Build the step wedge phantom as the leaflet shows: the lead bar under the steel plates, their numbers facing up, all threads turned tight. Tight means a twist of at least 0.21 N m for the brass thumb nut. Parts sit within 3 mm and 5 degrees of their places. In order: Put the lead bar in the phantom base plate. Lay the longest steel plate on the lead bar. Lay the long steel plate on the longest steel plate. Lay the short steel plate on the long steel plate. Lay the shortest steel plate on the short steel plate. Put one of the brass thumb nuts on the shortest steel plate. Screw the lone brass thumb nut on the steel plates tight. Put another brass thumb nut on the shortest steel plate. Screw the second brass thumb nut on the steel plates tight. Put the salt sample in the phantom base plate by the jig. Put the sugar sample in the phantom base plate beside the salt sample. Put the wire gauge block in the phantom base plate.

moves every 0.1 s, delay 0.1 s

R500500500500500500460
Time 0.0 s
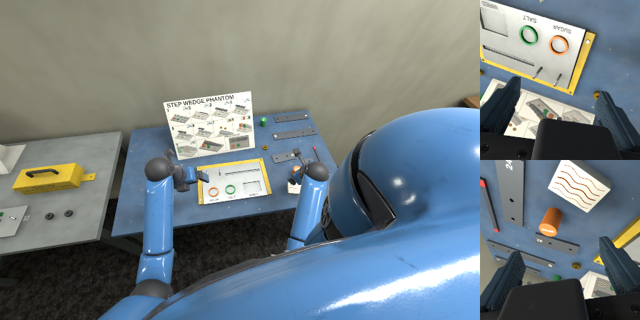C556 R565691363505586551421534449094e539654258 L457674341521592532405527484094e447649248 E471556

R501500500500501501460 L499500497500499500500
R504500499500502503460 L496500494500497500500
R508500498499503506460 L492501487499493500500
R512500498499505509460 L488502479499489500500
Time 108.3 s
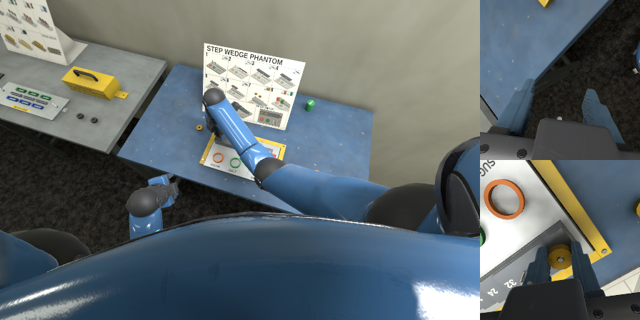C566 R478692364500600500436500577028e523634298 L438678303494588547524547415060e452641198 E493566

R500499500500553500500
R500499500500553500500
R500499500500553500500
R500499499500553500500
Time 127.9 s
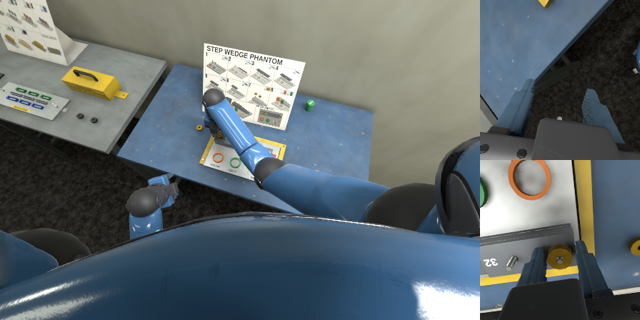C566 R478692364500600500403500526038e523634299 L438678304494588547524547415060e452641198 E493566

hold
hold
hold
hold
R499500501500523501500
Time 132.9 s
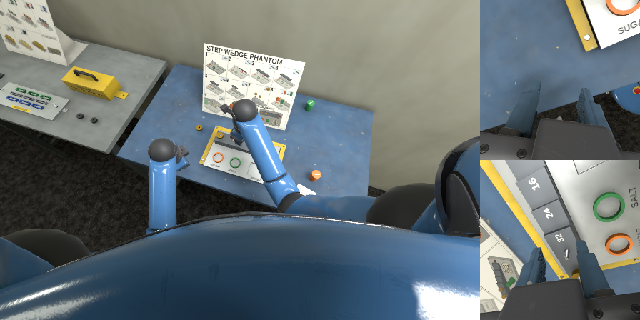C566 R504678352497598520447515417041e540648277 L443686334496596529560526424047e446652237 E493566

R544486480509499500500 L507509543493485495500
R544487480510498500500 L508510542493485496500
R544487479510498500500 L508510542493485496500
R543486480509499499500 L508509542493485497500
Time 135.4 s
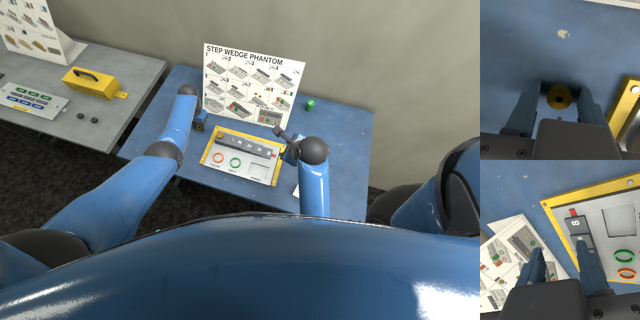C566 R543665335495588547451539422041e556650237 L451705382500600500595500469047e449624306 E493566

L500500499500500500460
L500500500500500500460
hold
L500499500
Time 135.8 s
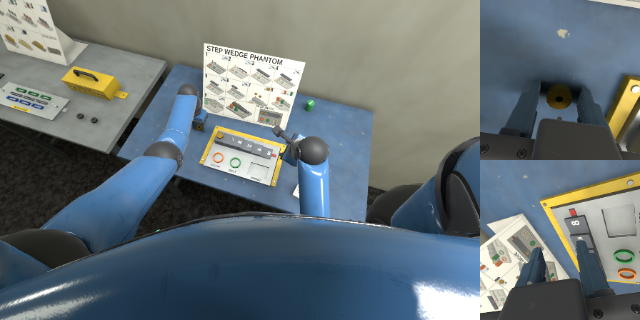C566 R543665335495588547451539422041e556650237 L451705382500600500595500469047e449624305 E493566

hold
hold
L500500500500500500460
hold
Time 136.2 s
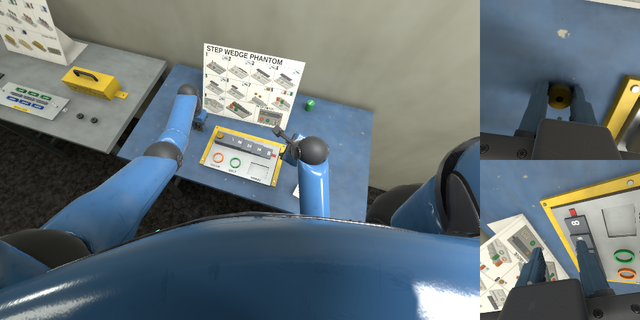C566 R543665335494588547451539422041e556650237 L451705382500600500595500469029e449624305 E493566

hold
L500499500
L500496500
L500492499
L500486499
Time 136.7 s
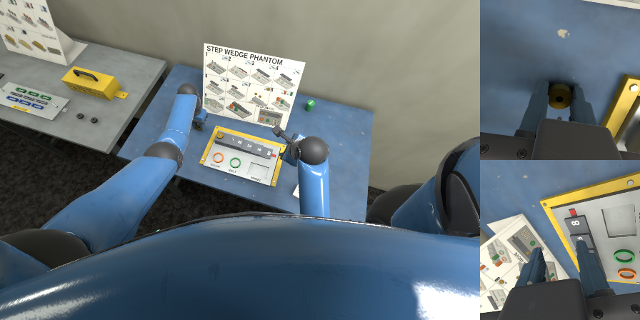C566 R543665335495588547451539422041e556650236 L451704382500600500595500469029e449625305 E493566

L500482500
L500485500
L500490500
L500494500
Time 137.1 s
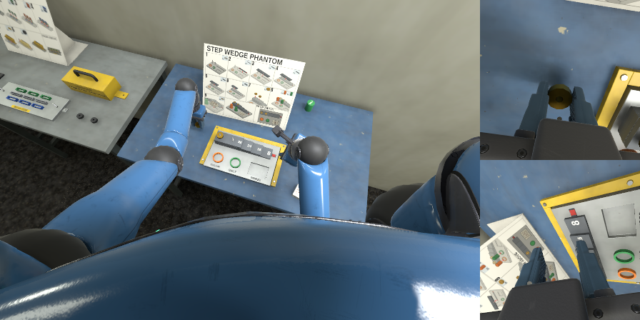C566 R543665335494588547451539422041e556650237 L451698382500600500595500469029e448627303 E493566

L500497500
L500498500
hold
hold
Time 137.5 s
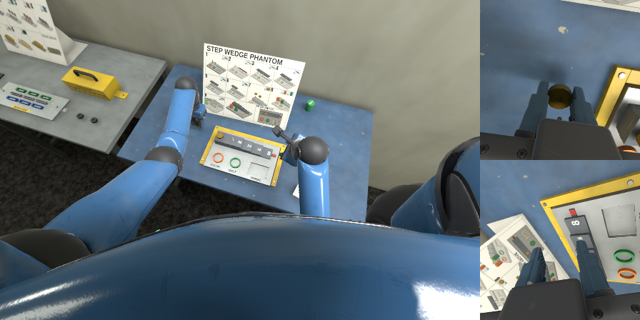C566 R543665335495588547451539422041e556650237 L451696382500600500595500469029e449627303 E493566

hold
L504497497500498500500
L510493494500495499500
L519489490500491500500
R501499499 L527484486499488500500
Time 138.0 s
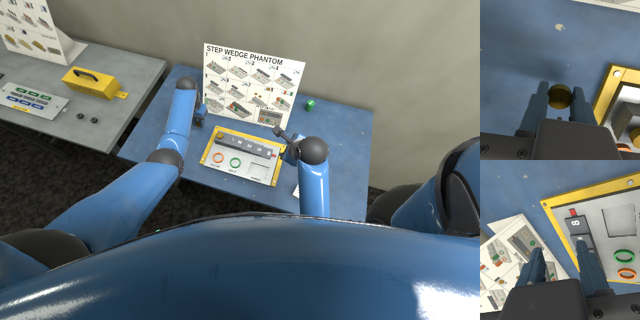C566 R543665335495588547451539422041e556650236 L453695381500600500596500473029e449628301 E493566

L532482482499486500500
L536482479500484500500
L537485479500483500500
L537488480499483499500
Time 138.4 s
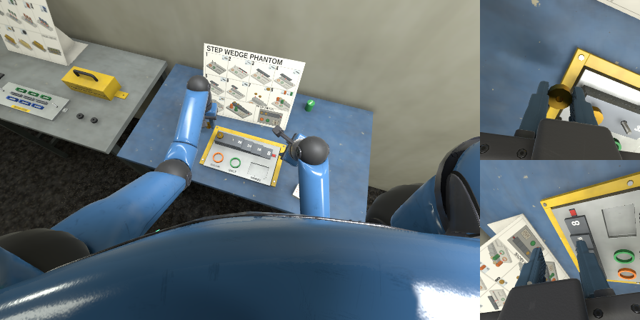C566 R543665334495588547451539422041e555650237 L467688374500600500600500494029e455633295 E493566

L537491480499483499500
L536494481500483500500
R500500500 L531498482500486500500
L526501486500489499500
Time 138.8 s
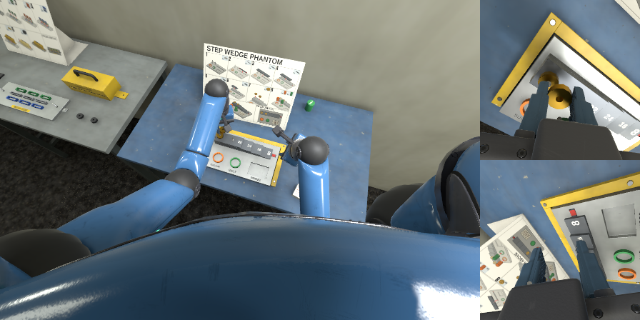C566 R543665334495588547451539422041e556650236 L484684365500600500598500521029e461636289 E493566

L517504491500492499500
L509506494500495500500
L504505497
L501503500
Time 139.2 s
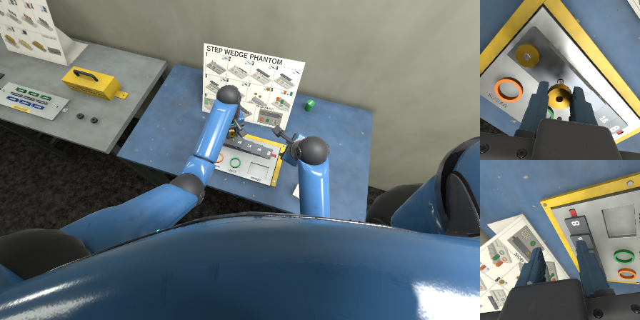C566 R543665335494588547451539422041e555650237 L492685360500600500594500533029e463637286 E493566

hold
L500500500
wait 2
L500500499
L500502499
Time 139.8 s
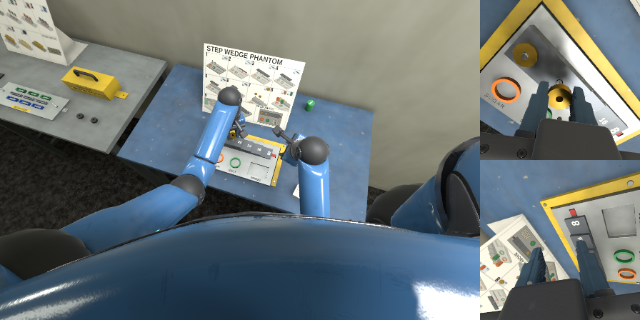C566 R543665334494588547451539422041e555650237 L492686360500600500594499533029e464638286 E493566

L500503499
L500504499
L500504499
L500504499
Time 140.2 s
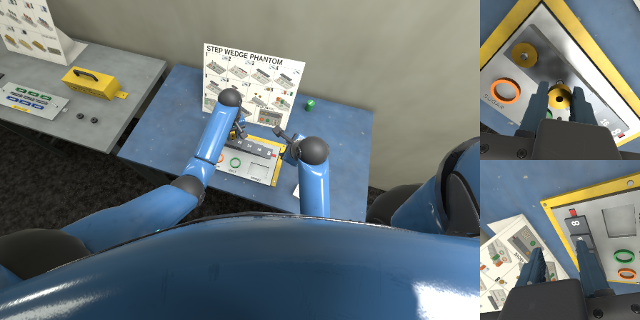C566 R543665334495588547451539422041e556650237 L492688360500600500594500533029e464638286 E493566

L500505500
L500505500499500500500
L500504500
L500504500
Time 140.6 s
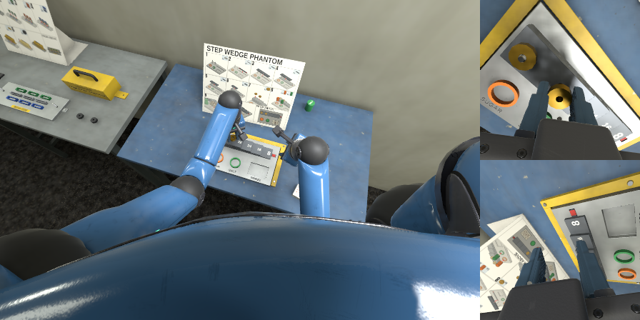C566 R543665334495588547451539422041e556650237 L492690360500600500594500533029e464638286 E493566

L500503499
L500502499
L500502500
hold
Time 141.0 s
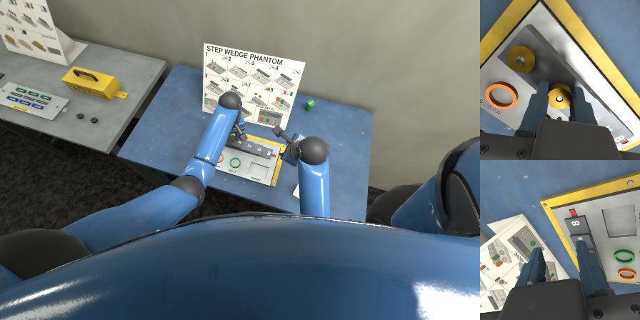C566 R543665334494588547451539422041e556650236 L492691360500600500594500533029e463638285 E493566

hold
hold
L500501499500522500500
L500501499500545500500
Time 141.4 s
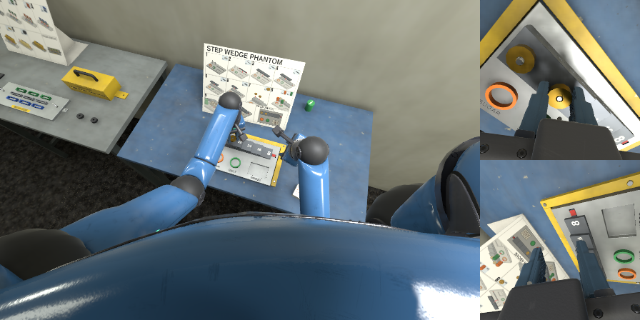C566 R543665335495588547451539422041e556650237 L492691360500600500594500533029e464638286 E493566

L500501499500552500500
L500501499501552500500
L500501499501553500500
L500501499500553500500
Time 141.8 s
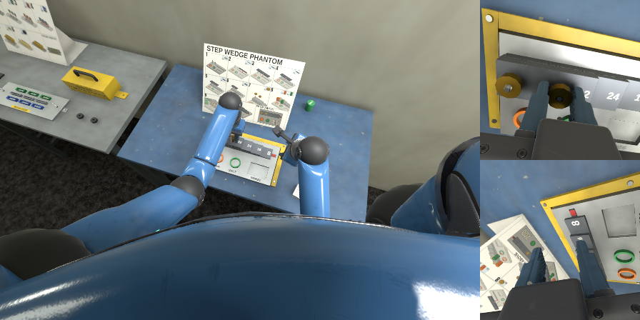C566 R543665334494588547451539422041e556650237 L492692360500600500592500462029e463638285 E493566

L500501499500553500500
L500501500500552500500
L500501500500552500500
L500501500501553500500
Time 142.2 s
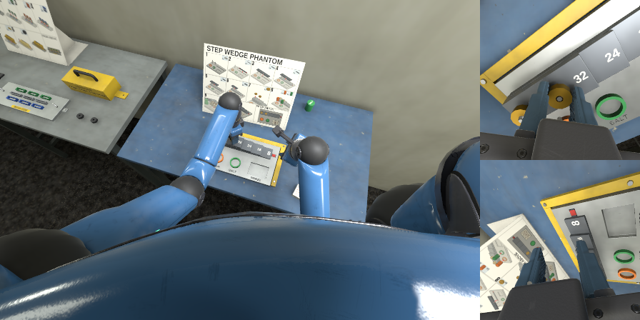C566 R543665335495588547451539422041e556650237 L492692360501600500536500407029e463638286 E493566

L500501500501553500500
L500501500500552500500
L500501500500552500500
L500501500501553500500
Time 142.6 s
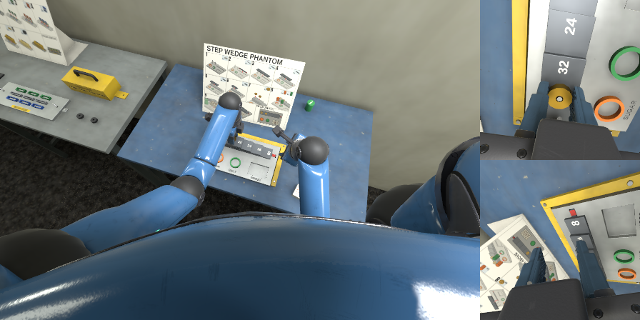C566 R543665335495588547451539422041e556650237 L492692360501600500458500409029e463638286 E493566

L500501500501553500500
L500501500500552499500
L500501500500552499500
L500501500501549500510
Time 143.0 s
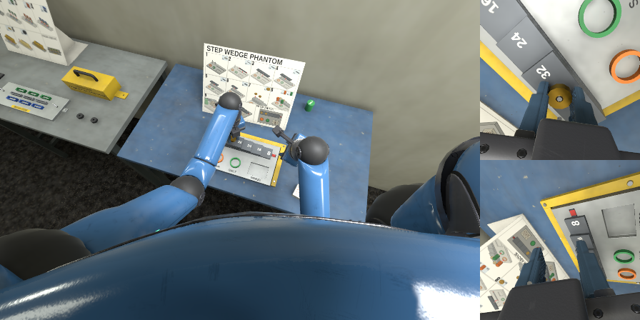C566 R543665335494588547451539422041e556650237 L492692360501600500405500468029e463638286 E493566

L500501500501530500509
L500501500500510499500
hold
hold
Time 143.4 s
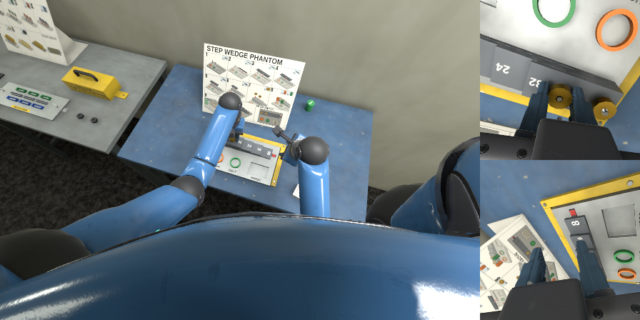C566 R543665335495588547451539422041e556650237 L492692360501600500401501514029e463638286 E493566

L500500500500500500500
L500500500500496500500
L500500499500478500500
L500499499500458500500
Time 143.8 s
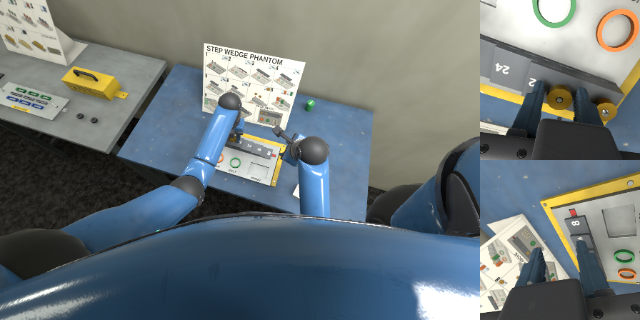C566 R543665334494588547451539422041e556650236 L492692360501600500401501512039e463638285 E493566

L500499500500449500500
L500500500499447500500
L500500500499447500500
L500500500500448501500
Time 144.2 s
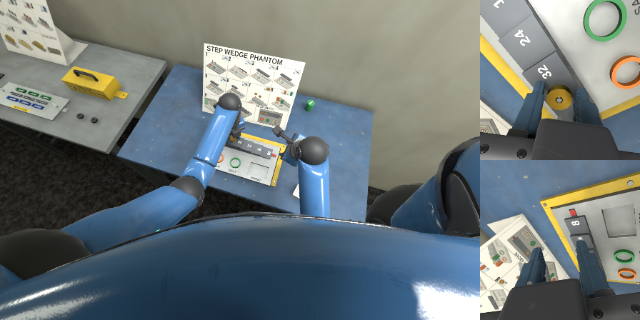C566 R543665335495588547451539422041e556650237 L492692360501600500418501443038e463638285 E493566

L500500500500448501500
L500500500500448500500
L500499500500447500500
L500499500499447500500
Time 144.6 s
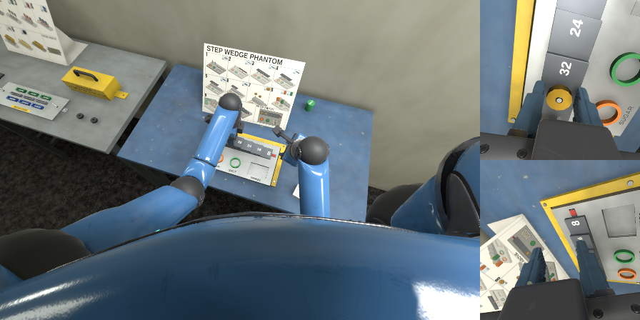C566 R543665335494588547451539422041e555650237 L492692360500600500484500401038e463638285 E493566

L500500500499448500500
L500500500500448500500
L500500500500448500500
L500500499500448500500
